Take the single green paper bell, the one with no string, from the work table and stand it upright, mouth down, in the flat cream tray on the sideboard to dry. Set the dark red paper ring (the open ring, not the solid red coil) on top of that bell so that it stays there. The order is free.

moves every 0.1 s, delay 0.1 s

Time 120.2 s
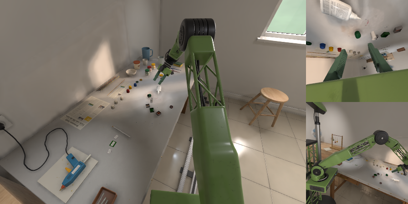C542 R510647474447577464557500418060e548538397 E505542

R502501502500496500500
R501500501
hold
hold
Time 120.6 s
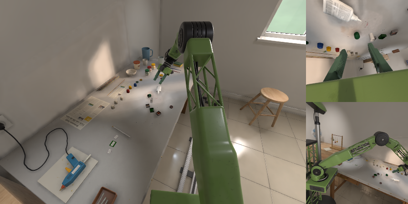C542 R511647474449577461561500421060e547541399 E505542

hold
R494509496500500500487
R488520491500500499500
R482531486
R479535484501500499500
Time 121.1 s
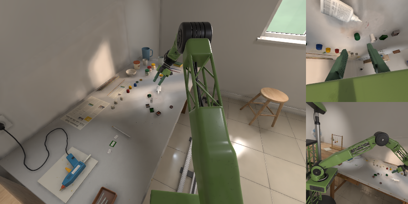C542 R507653472450577461561500421047e545542400 E505542

R481533485501500498500
R487524488501500498500
R493515493
R496508496
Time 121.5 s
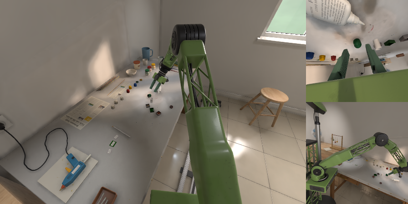C542 R501664467451578461561499421047e540543401 E505542

R498504498
R499501499501500500500
hold
hold
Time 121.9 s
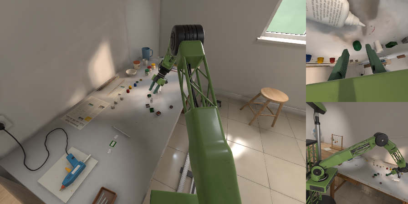C542 R499667465451579462561500421047e539543401 E505542

hold
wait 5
R497505498500500500493
R495510496
R493513495
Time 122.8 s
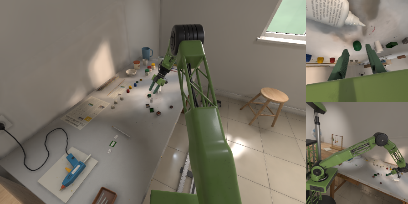C542 R499668465451579462561500421042e539544401 E505542

R493512495500501500500
R493512495
R495511495
R497506497
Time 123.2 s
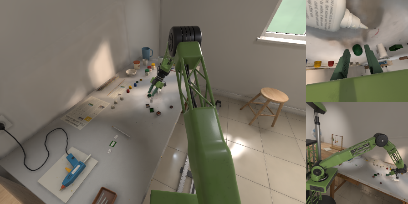C542 R496674463451579463560500420040e537546402 E505542

hold
R500500500
R500500500500500499482
hold
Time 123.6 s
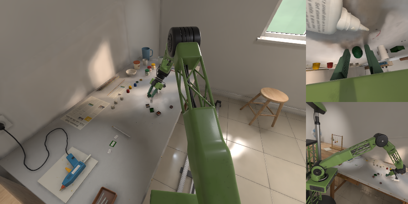C542 R495674462451579463560500420040e537546402 E505542

R500500500
hold
hold
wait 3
R500489500
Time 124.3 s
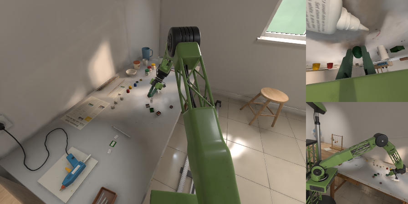C542 R495674462451579463560499420024e536546402 E505542

R499476500
R499464497503501501500
R498462493507502501500
R498466488512503500500
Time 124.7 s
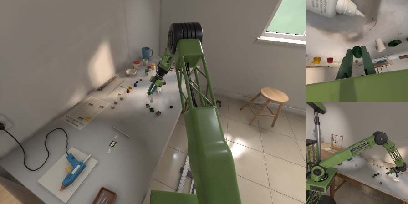C542 R495666462451579464560501420024e537539398 E505542

R498475486516503499500
R501483486517503497500
R505487486517503496500
R508490486517503495500
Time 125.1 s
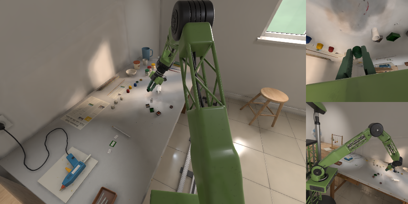C542 R495654457451586484557517419024e537521383 E505542

R512490487517503494500
R514491487517503493500
R517491487517503492500
R520491488516503490500
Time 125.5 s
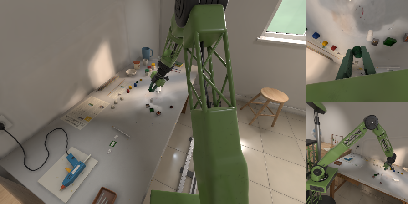C542 R499650451458590508555533423024e537507369 E505542

R522491489515503489500
R524491489514503488500
R526490489513503488500
R528491490512503487500
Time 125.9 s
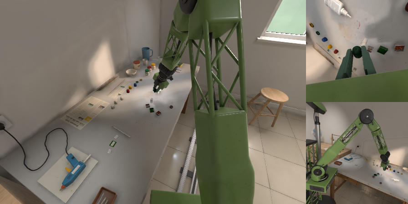C542 R509646446473591531558541429024e537497357 E505542

R530491490512503486500
R530491490511503485500
R532491490511503485500
R533492491509503484500
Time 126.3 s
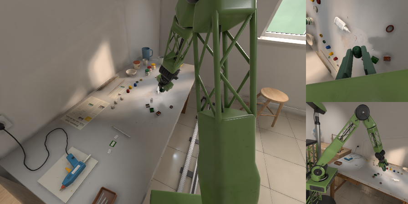C542 R521642441492588547563541434024e538491348 E505542

R533491491508503483500
R532492491508503483500
R532491491507503483500
R531490491506504483500
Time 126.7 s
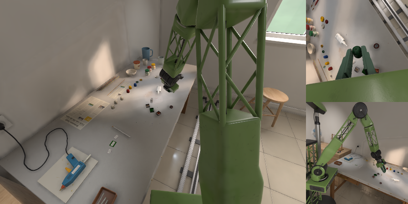C542 R535638437514580558570534437024e537488342 E505542

R530490491506504482500
R530491491505504482500
R529490492504504482500
R527490492502504482500
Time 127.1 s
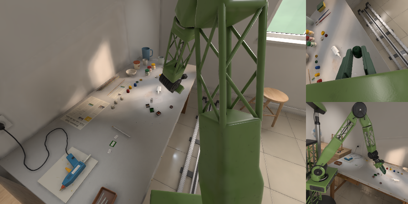C542 R548633433536569563573521435024e536487341 E505542

R524491492502504483500
R520492493502503486500
R514494495501502490500
R508497498500502493500
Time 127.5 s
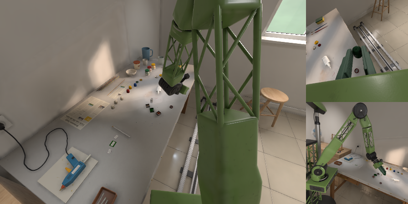C542 R559629429554556563573505432024e535488343 E505542

R504499499
R501500500500501498500
R501499500
hold
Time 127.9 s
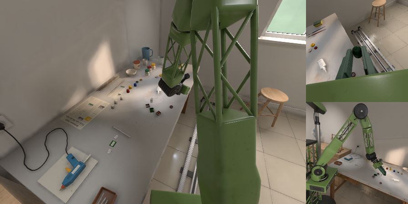C542 R561628428559552562572500431024e534489344 E505542

hold
R500500500
hold
hold
B500500503
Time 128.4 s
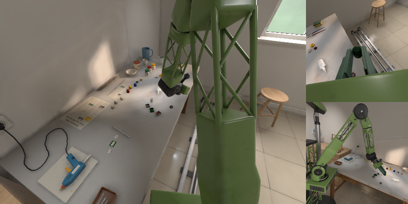C542 R562628428559552562572500431024e534489344 E505542

B500500508
B500500514
B500500520
B500500526
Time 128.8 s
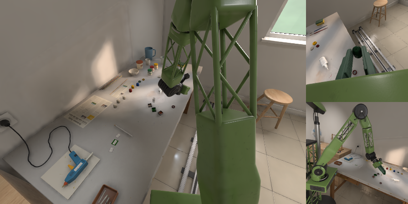C542 R562628428559552562572500431024e534489344 E505542

B499500532
B499500537
B499501542
B499501547
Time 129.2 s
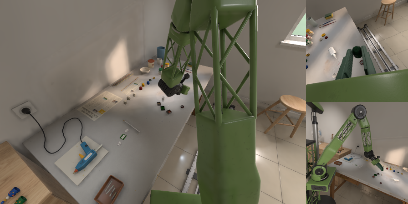C542 R561628428559552562572500431024e534489344 E505542

B499500552
B499500557
B499501562
B499501566
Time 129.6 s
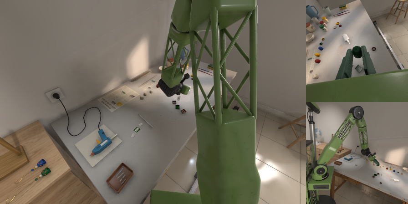C542 R562628428559552562572500431024e534489344 E505542

B499501569
B499501572
B498501576
B498502579
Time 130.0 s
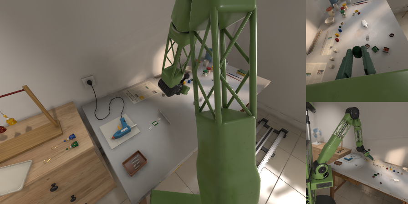C542 R561628428559552562572500431024e534489344 E505542

B499502581
B499502583
B499502585
B499502586
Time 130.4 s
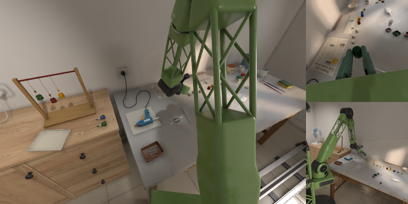C542 R562628428559552562572500431024e537489345 E505542

B499502586
B499502587
B499502587
B499502587
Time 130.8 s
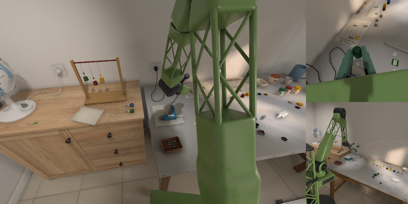C542 R562628428559552562572500431024e538489345 E505542

B500502585
B500503584
B500503583
B500502581
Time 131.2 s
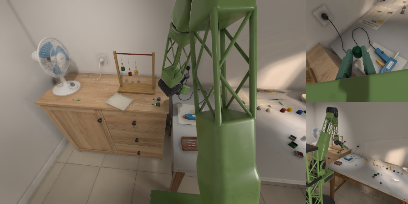C542 R562628428559552562572500431024e537489345 E505542

B500502578
B500502575
B500502572
B500501569
